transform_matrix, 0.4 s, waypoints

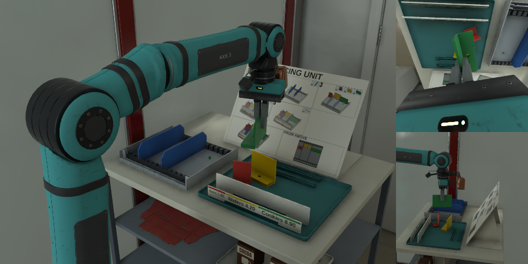R 651 43 199, 0 0 -100, -38 93 0, 4. Camera -188 -601 658, 62 66 -42, 72 -69 -2
matrix: -0.926 -0.378 0.000 0.651 -0.378 0.926 -0.003 0.043 0.001 -0.003 -1.000 0.199; gripper: 0.004

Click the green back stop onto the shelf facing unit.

matrix: -0.977 0.215 -0.001 0.649 0.215 0.977 -0.001 0.111 0.001 -0.001 -1.000 0.219; gripper: 0.000
